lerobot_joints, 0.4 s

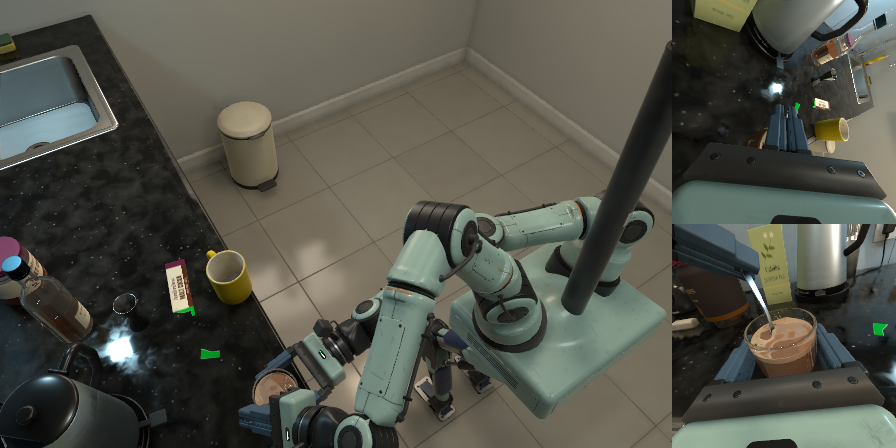R joints -62 104 72 42 42 -11 50, -1 646 50, -9 99 -14, 100 9 0, 79. L joints 66 9 -53 97 84 78 114, -35 698 137, 66 50 -56, 74 -35 57, 5. Torso joints 268. Camera -287 695 910, 52 -32 -79, -53 -85 0
{"right_j1.pos": -61.6, "right_j2.pos": 103.8, "right_j3.pos": 72.0, "right_j4.pos": 41.6, "right_j5.pos": 41.5, "right_j6.pos": -11.2, "right_j7.pos": 49.6, "right_grip.pos": 84, "left_j1.pos": 66.3, "left_j2.pos": 8.7, "left_j3.pos": -52.9, "left_j4.pos": 96.5, "left_j5.pos": 84.4, "left_j6.pos": 77.9, "left_j7.pos": 113.5, "left_grip.pos": 5, "t1.pos": 267.9}

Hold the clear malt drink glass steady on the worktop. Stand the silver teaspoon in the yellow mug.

{"right_j1.pos": -61.7, "right_j2.pos": 103.6, "right_j3.pos": 71.7, "right_j4.pos": 41.4, "right_j5.pos": 42.0, "right_j6.pos": -11.2, "right_j7.pos": 49.5, "right_grip.pos": 80, "left_j1.pos": 61.6, "left_j2.pos": -2.3, "left_j3.pos": -51.7, "left_j4.pos": 93.1, "left_j5.pos": 74.6, "left_j6.pos": 68.4, "left_j7.pos": 117.3, "left_grip.pos": 0, "t1.pos": 267.9}
